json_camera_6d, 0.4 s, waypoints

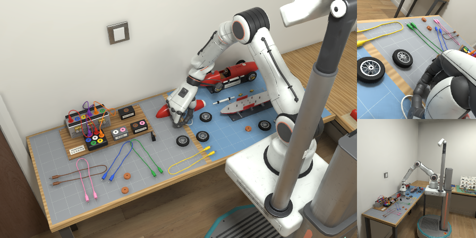R 24 23 1726, 1 72 69, -71 49 -50, 0, tips 25 58 154, 27 75 156, 9 63 90, -14 59 80, -31 59 72. Base. Camera 1269, -1 -69 -73
{"arm": {"position": [0.024, 0.023, 1.726], "rotation": [0.704, 0.487, -0.516, -0.710, 0.493, -0.503], "gripper": 0.000, "thumb": [0.025, 0.058, 0.154], "index": [0.027, 0.075, 0.156], "middle": [0.009, 0.063, 0.090], "ring": [-0.014, 0.059, 0.080], "little": [-0.031, 0.059, 0.072]}, "base": [0.000, 0.000, 0.000]}

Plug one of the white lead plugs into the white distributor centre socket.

{"arm": {"position": [0.023, 0.008, 1.715], "rotation": [0.704, 0.487, -0.516, -0.710, 0.492, -0.504], "gripper": 0.000, "thumb": [0.025, 0.065, 0.150], "index": [0.027, 0.068, 0.152], "middle": [0.009, 0.063, 0.089], "ring": [-0.015, 0.061, 0.079], "little": [-0.031, 0.059, 0.072]}, "base": [0.000, 0.000, 0.000]}
